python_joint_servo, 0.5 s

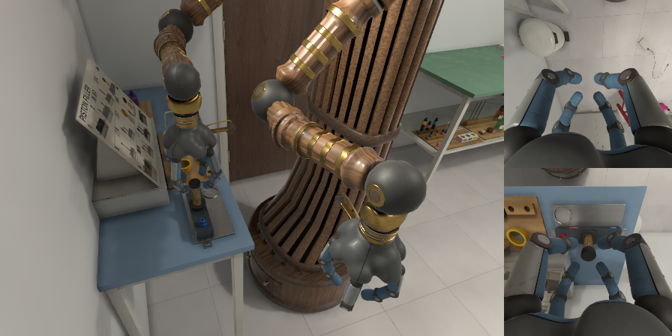R joints 15 55 -88 93 54 -93 43, 579 101 947, 0 0 -100, 83 55 0, 57, tips 0 -38 178, 38 0 178, 0 38 178, -38 0 179. L joints -27 42 99 115 -43 -104 -56, 416 546 924, -2 -2 -100, -86 -50 2, 40, tips 0 30 179, 30 0 179, 0 -30 179, -30 0 179. Torso joints 511. Base. Camera 775 732 1514, -40 -66 -63, -86 51 2
right.servo_j([0.258, 0.955, -1.537, 1.627, 0.948, -1.630, 0.751])
right.gripper.move(0.057)
right.move_thumb(0.000, -0.038, 0.178)
right.move_index(0.038, 0.000, 0.178)
right.move_middle(0.000, 0.038, 0.178)
right.move_ring(-0.038, 0.000, 0.179)
left.servo_j([-0.478, 0.725, 1.730, 2.003, -0.745, -1.808, -0.973])
left.gripper.move(0.040)
left.move_thumb(0.000, 0.030, 0.179)
left.move_index(0.030, 0.000, 0.179)
left.move_middle(0.000, -0.030, 0.179)
left.move_ring(-0.030, 0.000, 0.179)
torso.move(0.511)
base.move(0.000, 0.000, 0.000)

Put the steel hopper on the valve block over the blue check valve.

right.servo_j([0.426, 0.976, -1.573, 1.788, 0.979, -1.690, 0.739])
right.gripper.move(0.069)
right.move_thumb(0.000, -0.044, 0.179)
right.move_index(0.044, 0.000, 0.179)
right.move_middle(0.000, 0.045, 0.179)
right.move_ring(-0.044, 0.000, 0.179)
left.servo_j([-0.479, 0.725, 1.731, 2.004, -0.745, -1.808, -0.973])
